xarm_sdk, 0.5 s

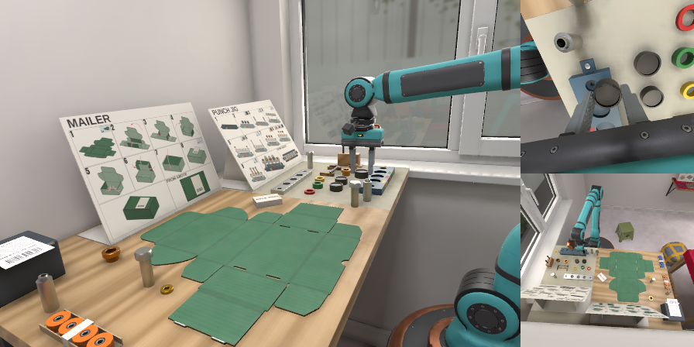R 397 -67 67, 0 1 -100, 100 -5 0, 40. Camera 228 881 331, 46 -85 -27, -89 -46 -7
arm.set_servo_cartesian([397.3, -66.6, 66.5, -179.9, -0.8, 87.4])
arm.set_gripper_position(305)

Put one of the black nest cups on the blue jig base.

arm.set_servo_cartesian([367.1, -115.2, 50.6, -179.9, 0.3, 87.4])
arm.set_gripper_position(228)
